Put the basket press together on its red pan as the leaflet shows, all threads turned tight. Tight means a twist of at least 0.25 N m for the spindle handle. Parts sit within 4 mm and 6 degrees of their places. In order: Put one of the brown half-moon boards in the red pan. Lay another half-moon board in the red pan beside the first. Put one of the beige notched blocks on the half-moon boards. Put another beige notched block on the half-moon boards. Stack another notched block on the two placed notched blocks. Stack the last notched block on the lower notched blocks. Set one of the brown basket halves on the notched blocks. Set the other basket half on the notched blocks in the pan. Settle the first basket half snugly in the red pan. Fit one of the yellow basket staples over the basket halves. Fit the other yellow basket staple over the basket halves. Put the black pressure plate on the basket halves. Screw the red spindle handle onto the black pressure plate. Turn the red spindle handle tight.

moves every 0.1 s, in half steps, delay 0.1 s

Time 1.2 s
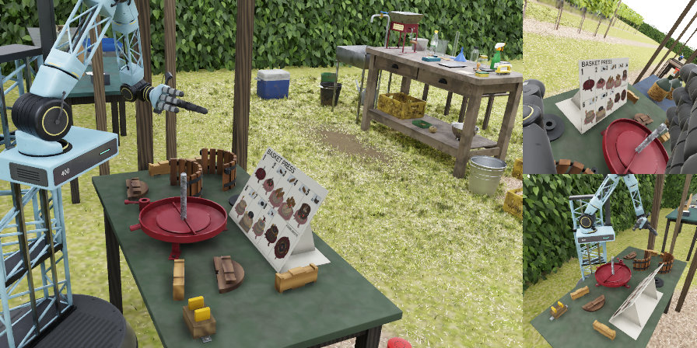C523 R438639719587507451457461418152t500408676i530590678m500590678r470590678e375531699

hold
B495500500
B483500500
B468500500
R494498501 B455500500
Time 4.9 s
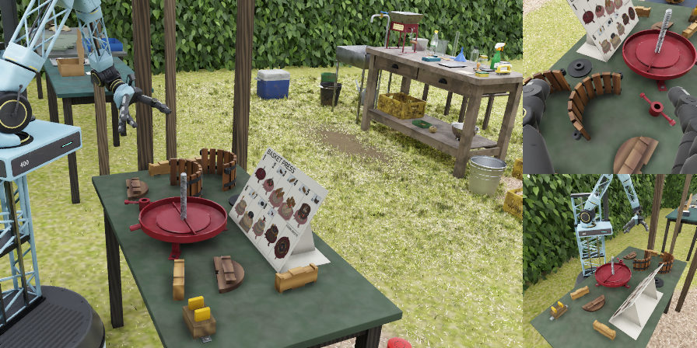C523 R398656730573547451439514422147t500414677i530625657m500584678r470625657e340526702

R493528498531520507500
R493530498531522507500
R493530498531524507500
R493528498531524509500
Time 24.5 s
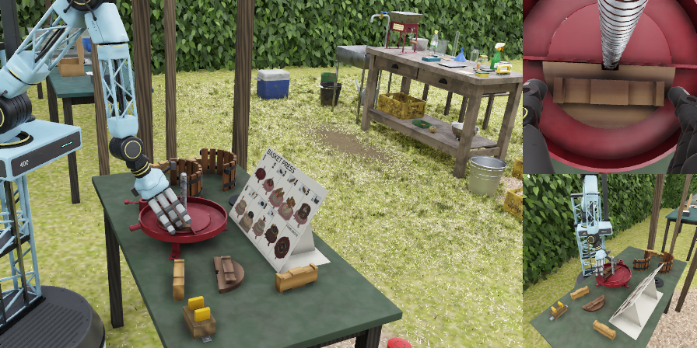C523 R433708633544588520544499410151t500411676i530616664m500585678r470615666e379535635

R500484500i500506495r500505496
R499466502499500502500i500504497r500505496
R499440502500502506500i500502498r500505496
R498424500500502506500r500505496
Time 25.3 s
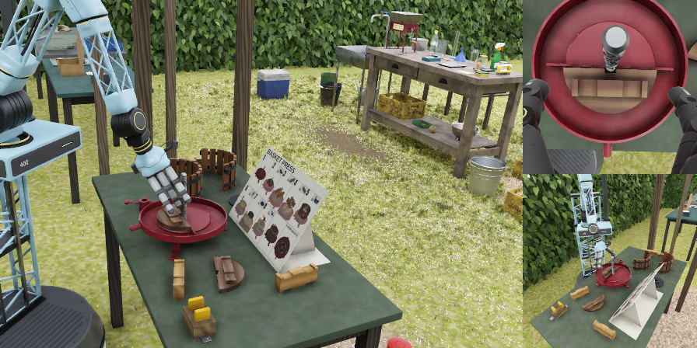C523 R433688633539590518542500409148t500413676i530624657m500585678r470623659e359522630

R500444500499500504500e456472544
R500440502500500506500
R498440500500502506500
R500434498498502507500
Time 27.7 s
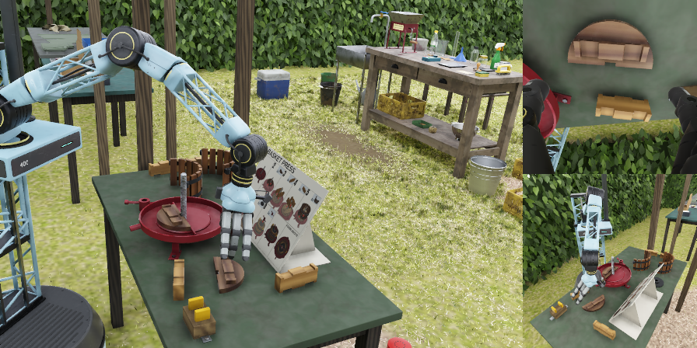C523 R485700580480598498520502402149t500413676i530624657m500585678r470623659e408573628

R500566498494502508500
R500548502495502505500
R500524502
hold
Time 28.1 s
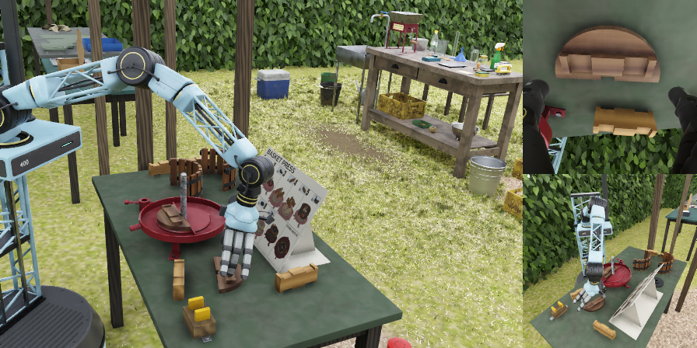C523 R486713580474597496518500402149t500413676i530624657m500585678r470623659e414587628

R498500499
hold
hold
R500498500
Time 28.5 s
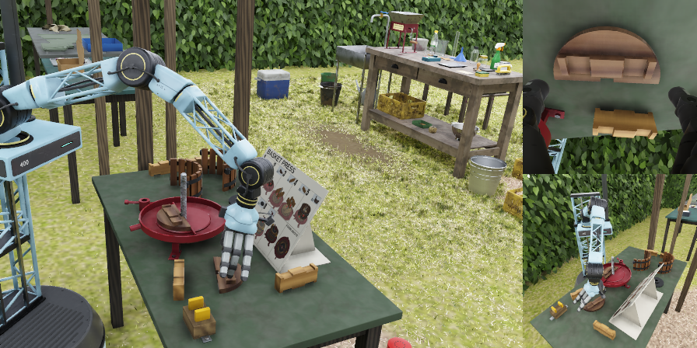C523 R486714579475597495518500402149t500413676i530624657m500585678r470623659e414587628

hold
R500498500
R500498500
hold
hold
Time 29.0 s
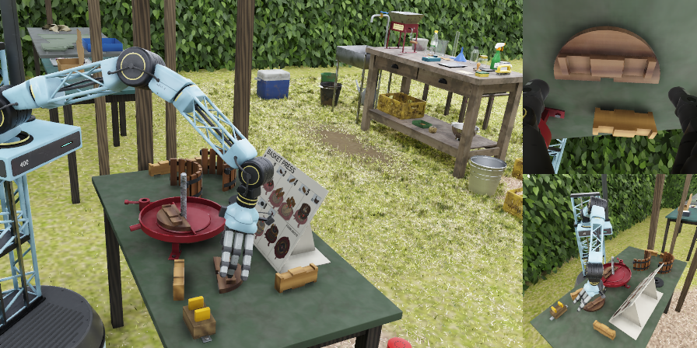C523 R486713580475597495518500402149t500413676i530624657m500585678r470623659e414587628

hold
R503518505
R504538509
R504550507
R503544503
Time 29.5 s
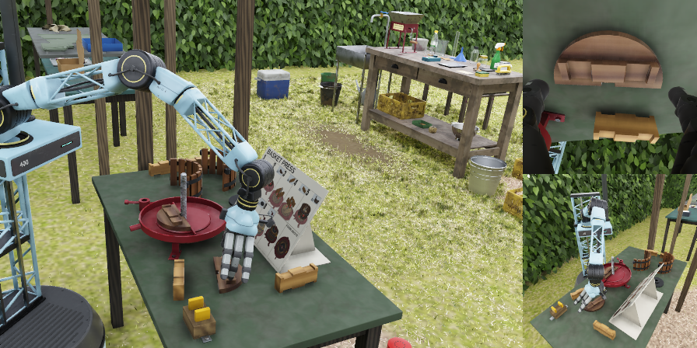C523 R486717581475597496518500402149t500413676i530624657m500585678r470623659e415590628

R500530500
R500516500
R500506500
hold
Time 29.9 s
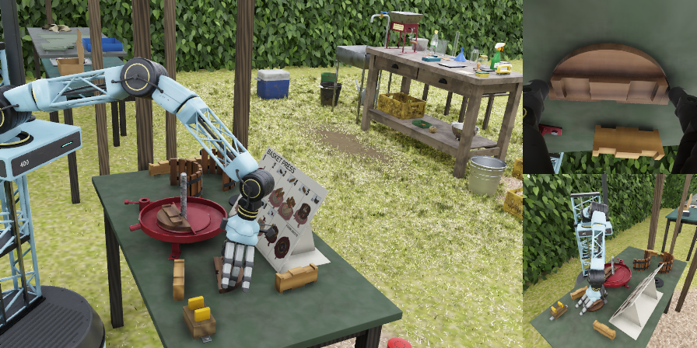C523 R487724581474597495518500402149t500413676i530624657m500585678r470623659e417595627

hold
hold
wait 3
R498502500
hold
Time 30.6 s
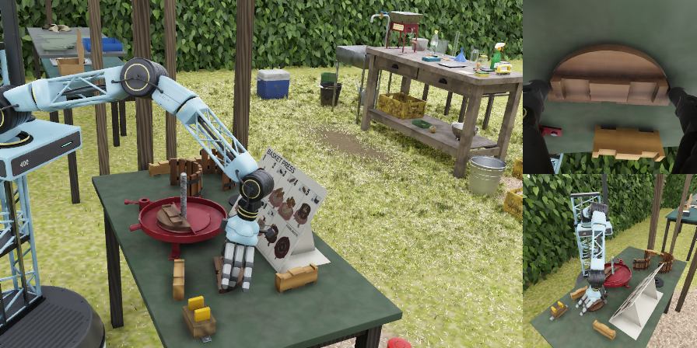C523 R487725581475597495518500402149t500413676i530624657m500585678r470623659e417595627

R500500500
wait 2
Rt500503500m500496500r500502498
Rt500507500m500493500
Rt500510499m500490500
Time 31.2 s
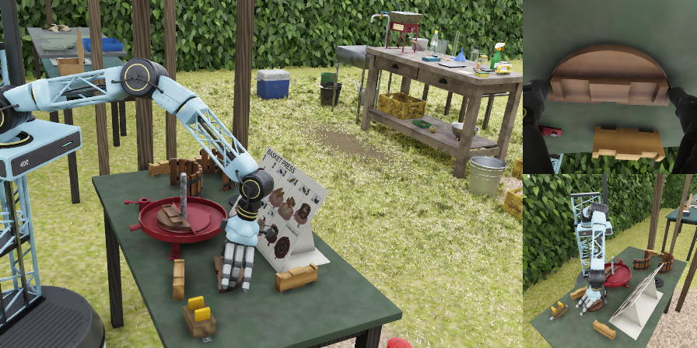C523 R487725581475597495518500402146t500415676i530624657m500584678r470622659e417595627

Rt500509500m500497501
Rt500508502i500498502m500483503r500501499
Rt500517504i500495504m500467504r500497502
Rt500526504i500493506m500453501r500494505
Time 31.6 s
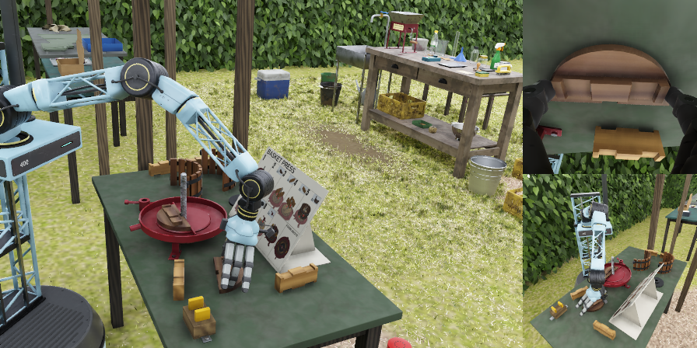C523 R487724581475597495518500402132t500422677i530624658m500577678r470621660e417595628

Ri500492506m500456501r500492506
R498498500t500528502i500492506m500455499r500494504
R498486500t500528502i500492506m500454499r500496503
R498462500i500492505r500499501
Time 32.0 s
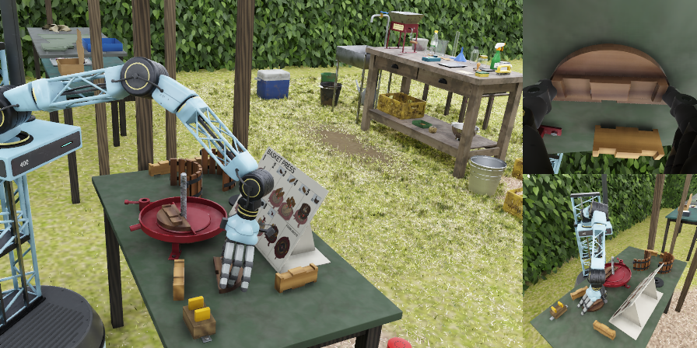C523 R487724581475597495518499402128t500423677i530614665m500575679r470608670e417594628

R500434502i500492505
R497416511i500492505
R490410527500498502500i500492504
R486416549500494502500i500492504
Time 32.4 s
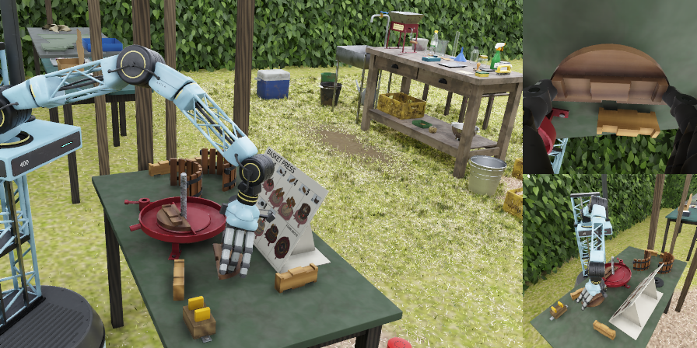C523 R486710582475597495518500402128t500423677i530605671m500575679r470608670e414586629

R479434571500490500500i500493504r500499500
R471456588500488500500
R469472597500488502500i500495503r500499500
R470482601500488502500r500495503
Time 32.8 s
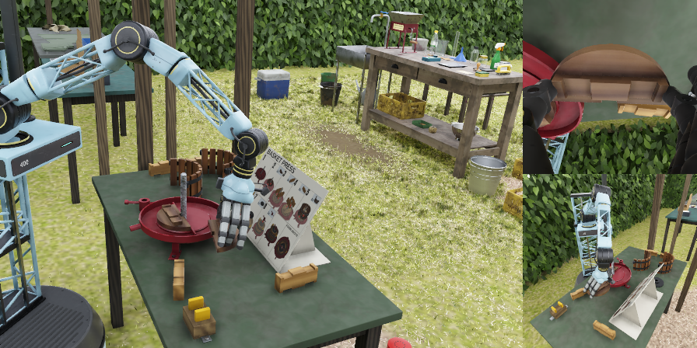C523 R481698598476597494525500403128t500423677i530597675m500575679r470607671e408570639

R471486603500488502500r500493504
R469484603500488500500
R468484601500488500500
R468486599500488502500
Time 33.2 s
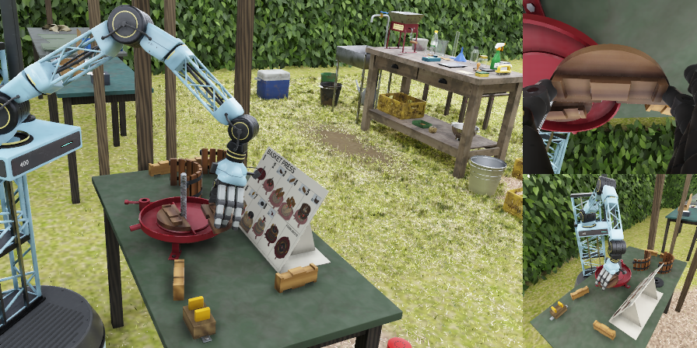C523 R475694620476597491534500406128t500423677i530595676m500575679r470601674e402561652

R466486600500488502500r500498501
R461490597500488500500
R453498591500488500500
R446514563500490502500e476480541
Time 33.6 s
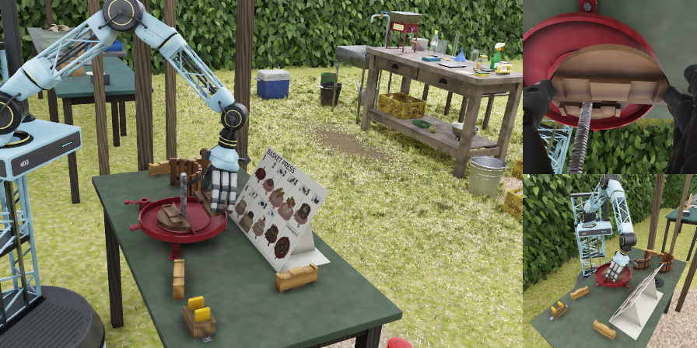C523 R467692641477597489542499409128t500423677i530594676m500575679r470599675e395553663

R447530520
R457540493
R476540488
R491528496
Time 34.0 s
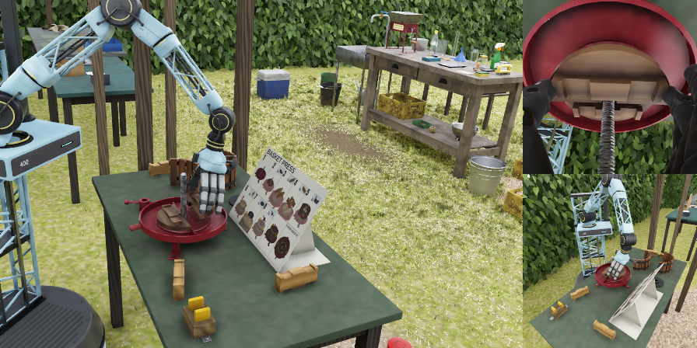C523 R457699645477597488545500411128t500423677i530594677m500575679r470599675e392550669

R498512499
hold
hold
hold
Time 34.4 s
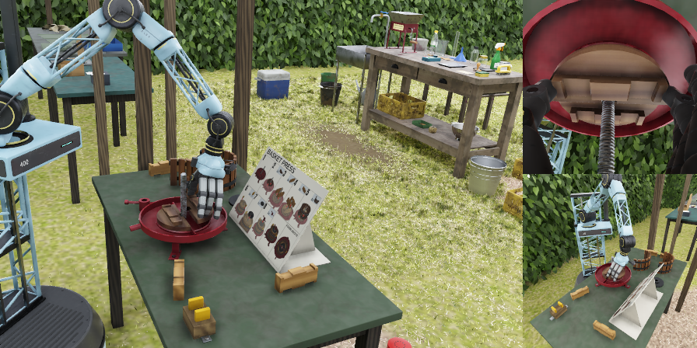C523 R457702645477597488545500411128t500423677i530594677m500575679r470599675e393552668

R491508498499500496500
R484516494500502494500
R484520494
R490520492
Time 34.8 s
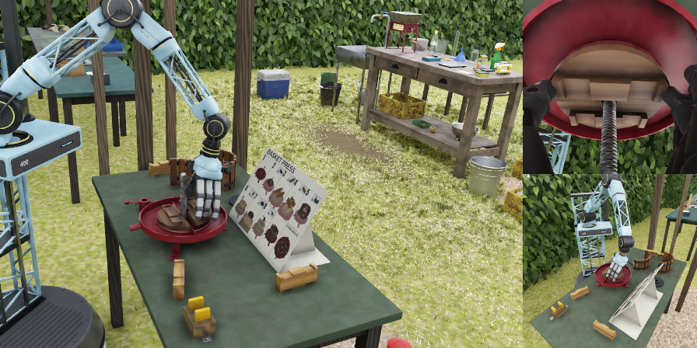C523 R455704644479597489544499410128t500423677i530594677m500575679r470599675e393551668

R493516496
R496508499500500498500
hold
hold
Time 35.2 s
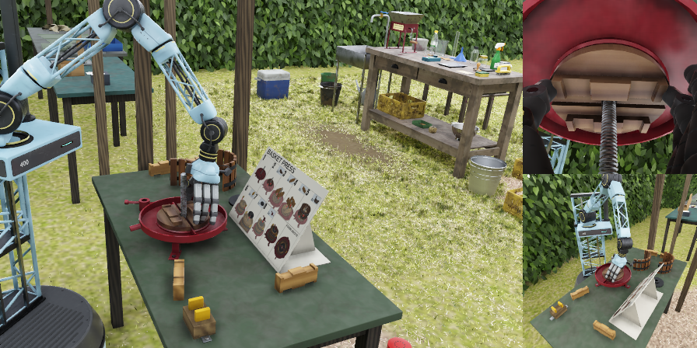C523 R453707643480597489544498410128t500423677i530594677m500575679r470599675e393552668

hold
R498500499t500514502m500477502
Rt500501500m500500501
Rt500499500m500501500
hold
Rt500499500m500499500
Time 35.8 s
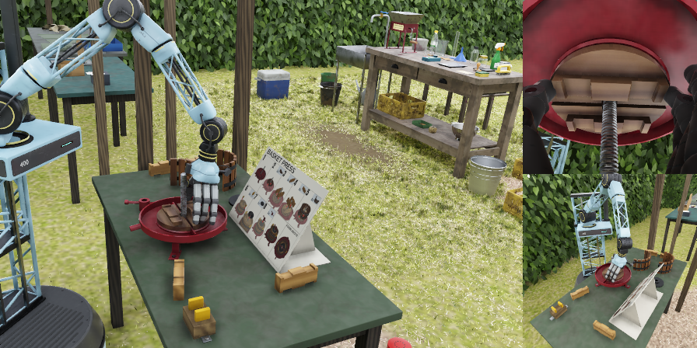C523 R453707643480597489544499410133t500422677i530594677m500578679r470599675e393552668

Rm500500501
Rt500495501i500502499m500504501r500502499
Rt500491500i500516492m500508500r500513492
Ri500517491m500506499r500519488
Rt500495499i500516490r500519487
Rt500499499i500512491r500513490
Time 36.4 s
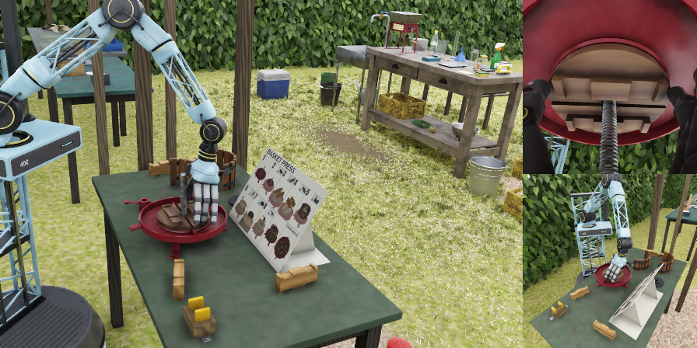C523 R453707643480597489544498410148t500413677i530607671m500584679r470610669e393551668

Ri500512490r500508493
R500490500500498500500i500510492
R500476500502494500500i500507494m500501500r500503497
R498458509501488498500
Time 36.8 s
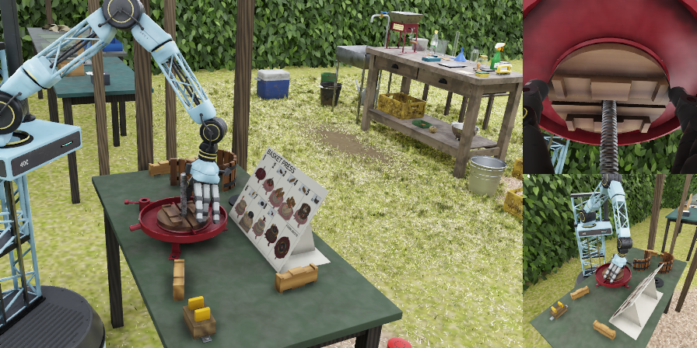C523 R453706643480597488545498410149t500412676i530621660m500585678r470623658e393551668

R496442526503480495500
R496440555505474495500
R492456581505472495500
R490478598505472495500
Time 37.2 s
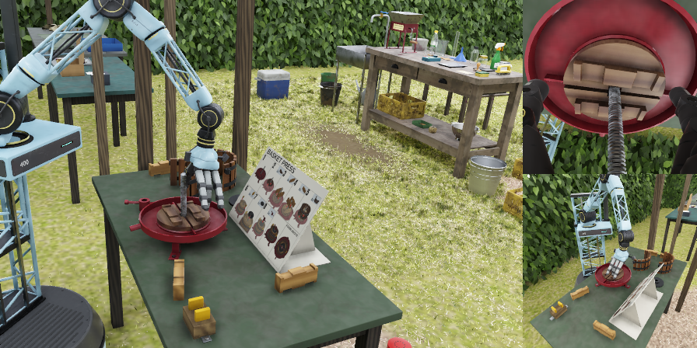C523 R453696649485598488556499417150t500413676i530624657m500586678r470624657e385543668

R491490608505474495500
R489494608505474495500
R491496608505474495500
R491498608505476497500
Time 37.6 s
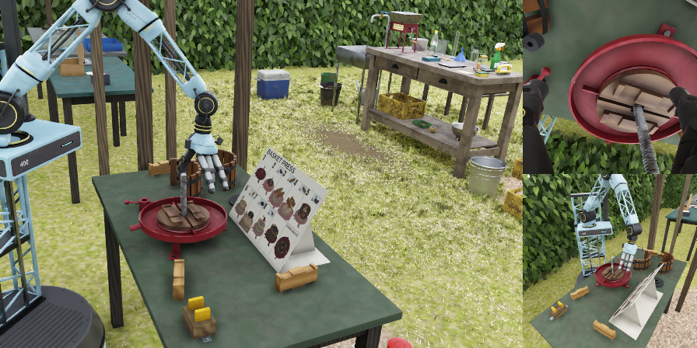C523 R451692671491599489572499430150t500413676i530624657m500586678r470624657e378538675

R490496606505476497500
R490496606507474496500
R491496608507474496500
R491496608507476496500
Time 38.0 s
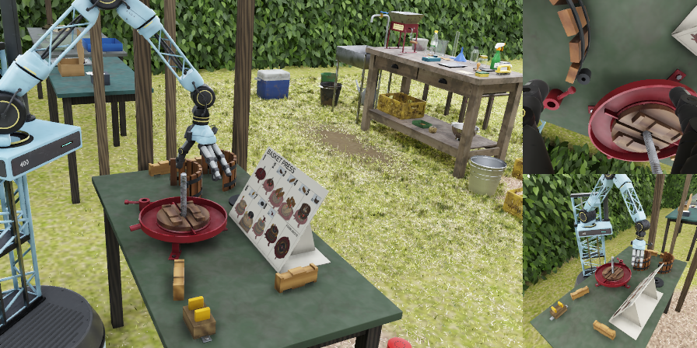C523 R449692694496600491584499445150t500413676i530624657m500586678r470624657e375538682

R491496608508476498500
R490496606508476498500
R490498606508474498500
R490498606508474498500
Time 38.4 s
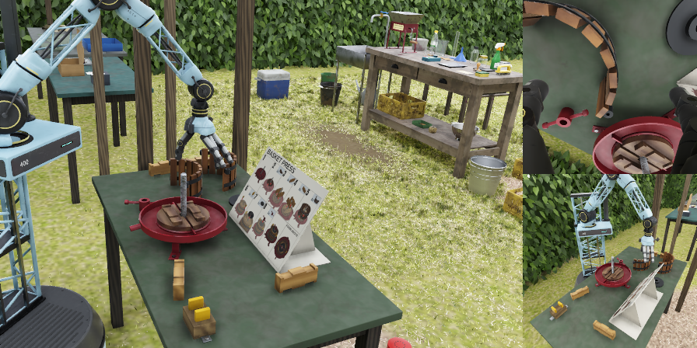C523 R447691717499600496592499461150t500413676i530624657m500586678r470624657e373539689

R490496606508476498500
R492494605508476498500
R492496605508476498500
R491498608508474498500
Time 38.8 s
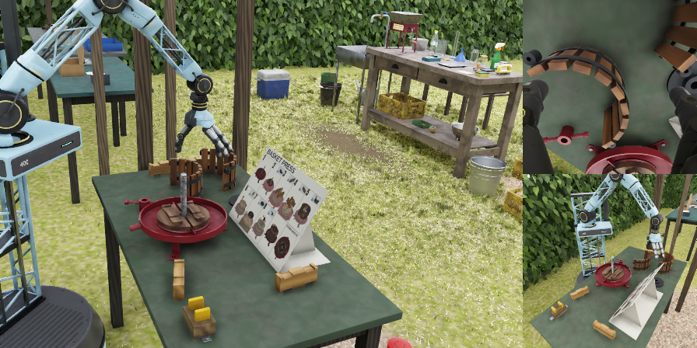C523 R445690740501600500598500479150t500413676i530624657m500586678r470624657e373542695

R492496607508474500500
R492496607508474500500
R492496605508476500500
R490496606508476500500
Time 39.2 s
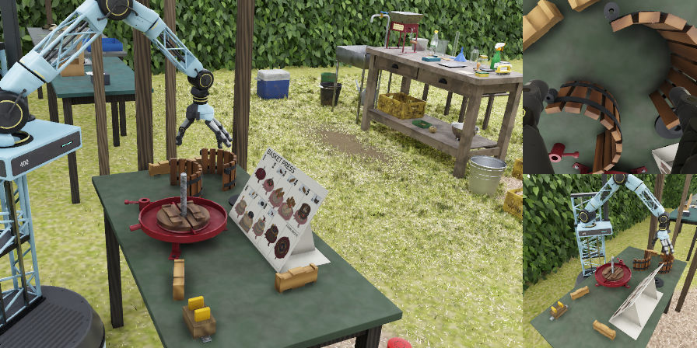C523 R444690764500600505600500498150t500413676i530624657m500586678r470624657e374548702

R490498606508474500500
R493514601509472502500
R495536592511470501500
R497558569511472501500
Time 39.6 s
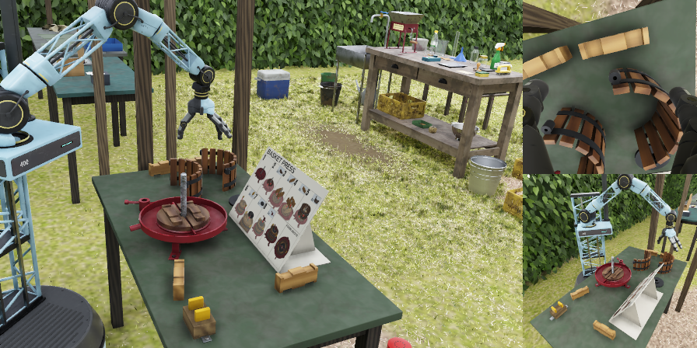C523 R442690786498599510598500518150t500413676i530624657m500586678r470624657e377557709

R499570537509474502500
R500568515509480502500
R500558502506486500500
R500536498504492501500
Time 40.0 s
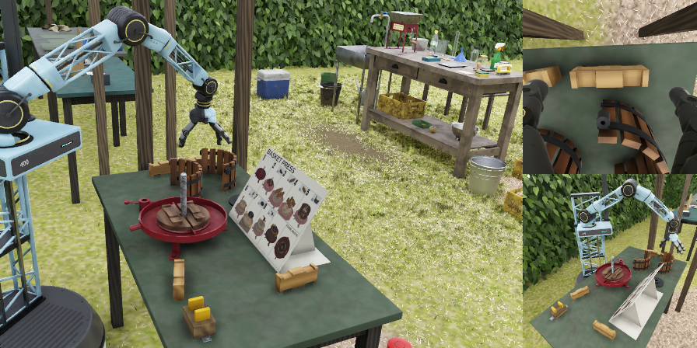C523 R441704797494599514593501537150t500413676i530624657m500586678r470624657e385569713

R500516498
hold
hold
hold
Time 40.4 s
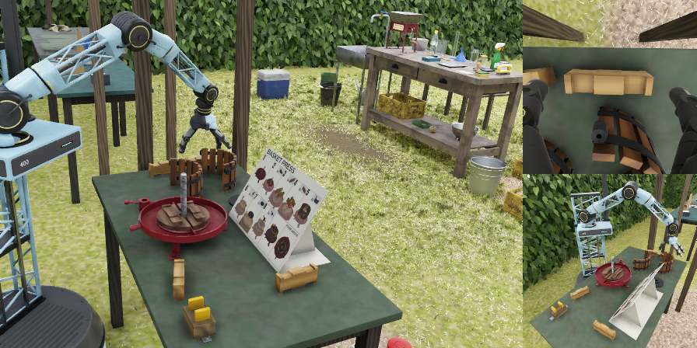C523 R441709797493598516592500540150t500413676i530624657m500586678r470624657e387572712

R499520496
R499542494500498500500
R499554494
R501548498500498500500
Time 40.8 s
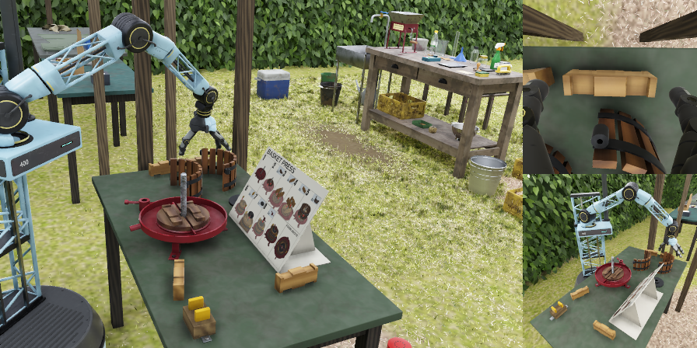C523 R441713796493598516591500541150t500413676i530624657m500586678r470624657e388575713

R500532498
R500518498
R500506498
hold
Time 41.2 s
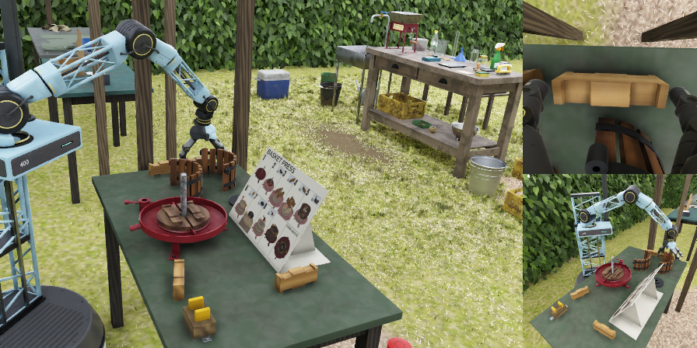C523 R441721796492598516591501541150t500413676i530624657m500586678r470624657e390579714

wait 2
Rt500504500m500497500
Rt500507500m500494500
Rt500510500m500491500
Rt500510500m500490500
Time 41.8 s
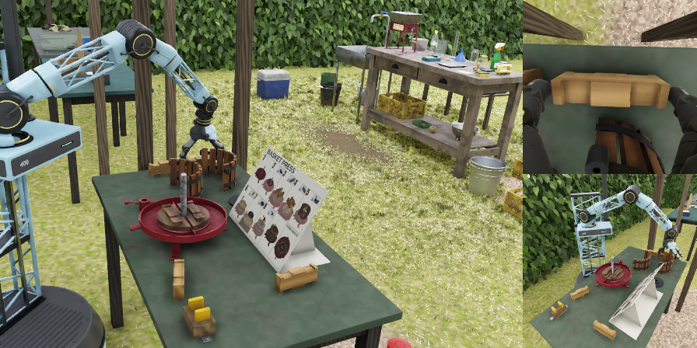C523 R441721795492598516591500541140t500418676i530624657m500581679r470624657e390579714

Rt500501501i500499501m500496501r500499501
Rt500508503i500496504m500483503r500496504
Rt500520504i500494505m500465503r500493506
Rt500528503i500492506m500457501r500492506
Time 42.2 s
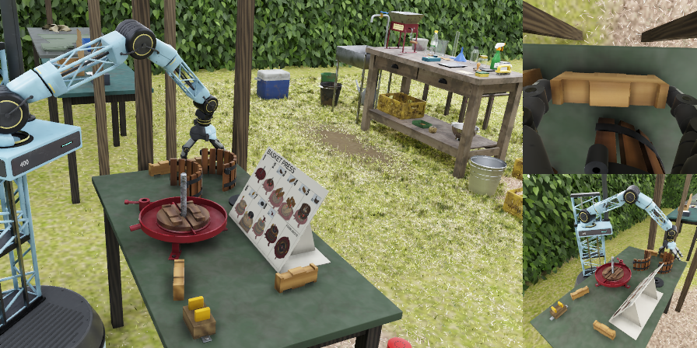C523 R441721796492598516591500541130t500421677i530623659m500575679r470623659e390579714

R500492500i500492506m500459501r500492506
R500480500t500530501i500492506m500456499r500492506
R500456500i500492505r500492505
R498432499i500492505r500492505
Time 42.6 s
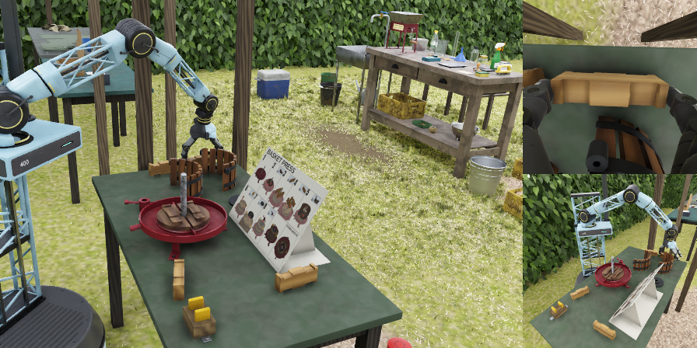C523 R441719796492598516591501541128t500423677i530613666m500574679r470613666e390578714

R499410496i500492505r500492505
R499396490t500528502i500492505m500455499r500492505
R501394473i500492505r500492505
R502402450i500491504r500492504
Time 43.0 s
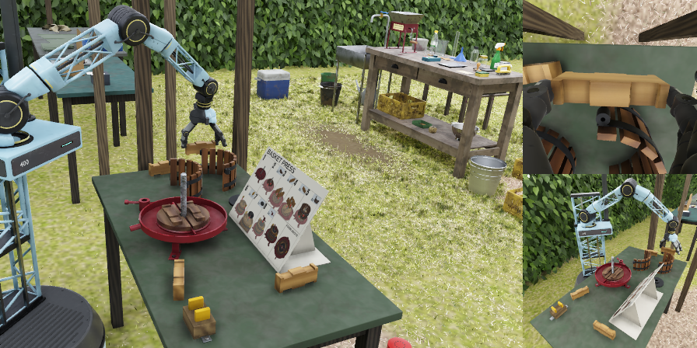C523 R441699794493598516591500541128t500423676i530603672m500575679r470603672e386567710

R504420427
R505442406
R504458396i500498501r500497501
R505466391500498500500
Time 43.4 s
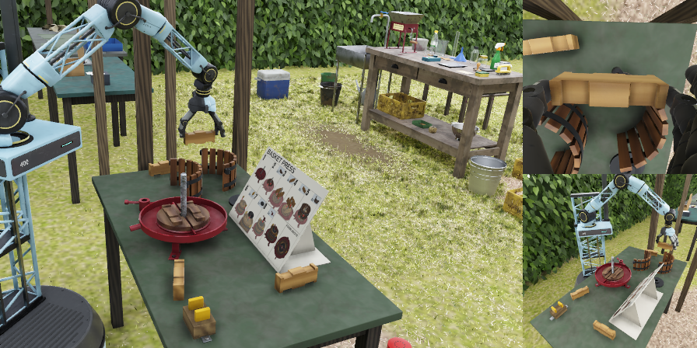C523 R442684778493598516591500541128t500422676i530595675m500574679r470596676e381552698

R505470391
R505470389
R505470391
R505470391
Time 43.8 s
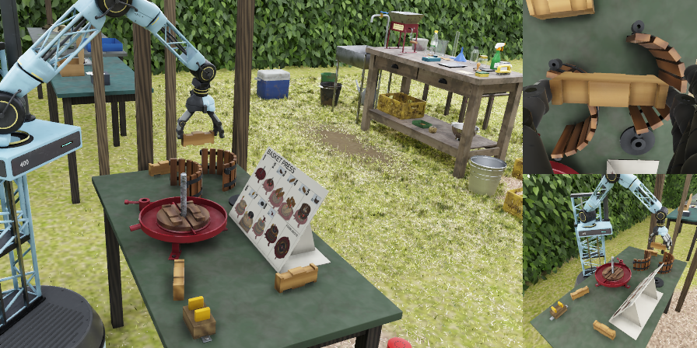C523 R443677754493598517591499542128t500422676i530594676m500574679r470594676e378541682

R505470391
R505470391
R505470391499498502500
R505470391
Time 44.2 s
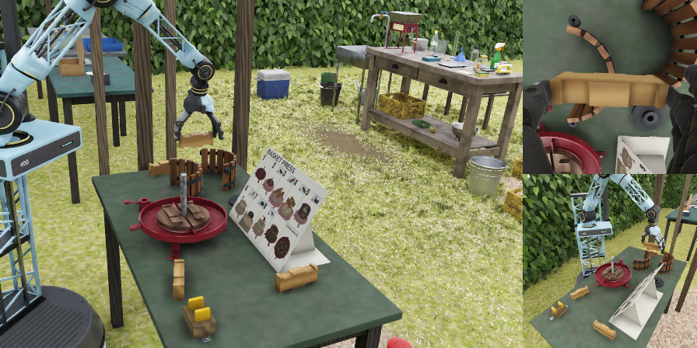C523 R444671731493598517591499542128t500422676i530594676m500574679r470594676e374533668

R507470391
R505468391
R505470391
R505470391
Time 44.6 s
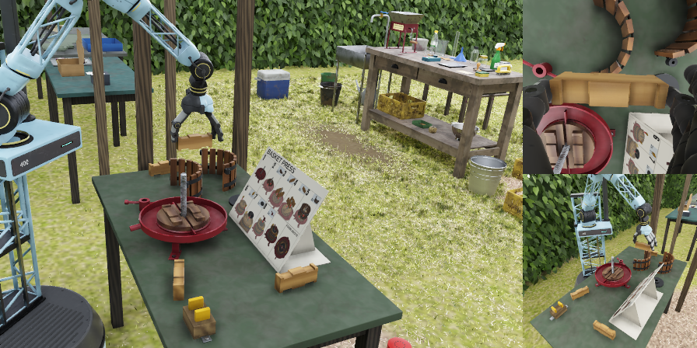C523 R445665708492598517591500542128t500422676i530594676m500574679r470594676e368527656

R505470391
R505470391
R505470391
R505470391
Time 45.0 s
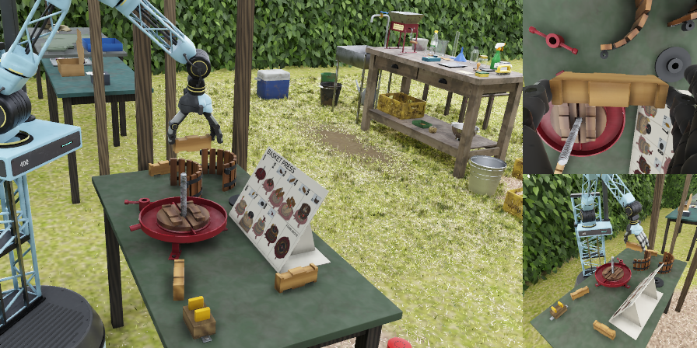C523 R446659685492598516591500542128t500422676i530594676m500574679r470594676e362522646

R507470391
R505470391498498500500
R505470391
R506470393
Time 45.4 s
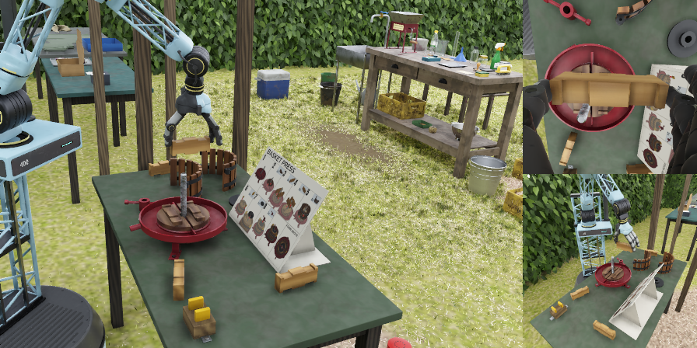C523 R447652661492598516590500543128t500422676i530594676m500574679r470594676e357520638

R505474391
R505484389
R505510400
R506550420
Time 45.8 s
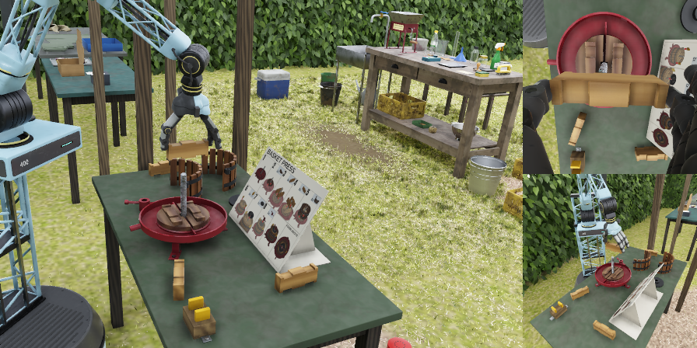C523 R448648638492598516590500543128t500422676i530594676m500574679r470594676e354519631

R503584448e544530478
R502604475
R501610496500500500500
R500610502
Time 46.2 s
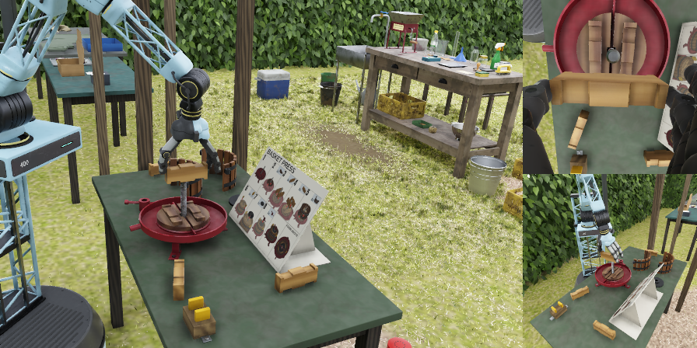C523 R448666629491598516590501543128t500422676i530594676m500574679r470594676e362524625

R498604500
R498590500
R500570502
R500552502
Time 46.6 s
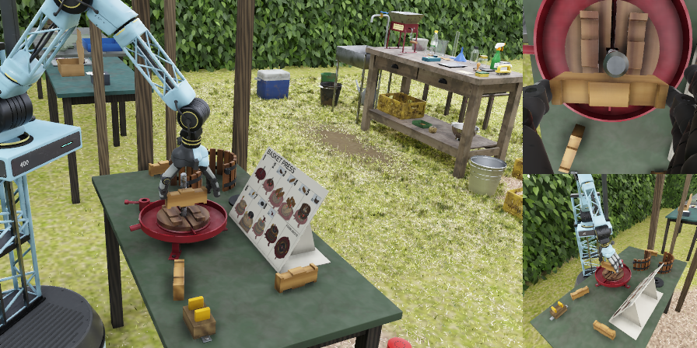C523 R448687629491598516590501543128t500422676i530594676m500574679r470594676e374534622

R500532500
hold
hold
R498498500
